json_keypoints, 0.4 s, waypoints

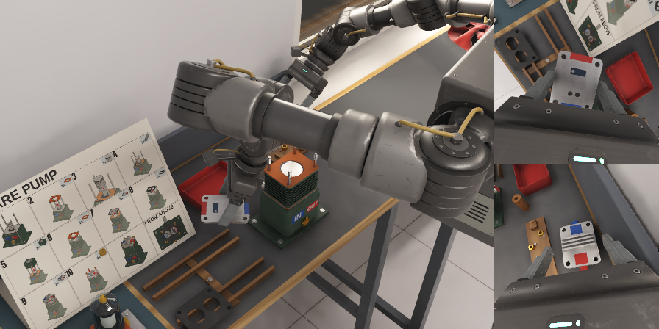R 671 -253 67, 22 68 -70, 95 -31 0, 94. L 511 212 146, 29 24 -93, 62 -78 0, 82. Camera -101 934 1128, 45 -59 -67, -79 -61 0
{"right": {"points": [644.6, -334.3, 151.4, 616.5, -235.7, 66.9, 725.2, -270.6, 67.0]}, "left": {"points": [476.5, 183.3, 257.5, 543.0, 171.9, 146.0, 479.6, 251.5, 146.5]}}

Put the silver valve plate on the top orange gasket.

{"right": {"points": [644.5, -334.0, 151.1, 616.4, -235.5, 66.5, 725.1, -270.4, 66.7]}, "left": {"points": [438.2, 170.9, 329.3, 480.2, 120.9, 217.8, 486.2, 216.7, 218.4]}}
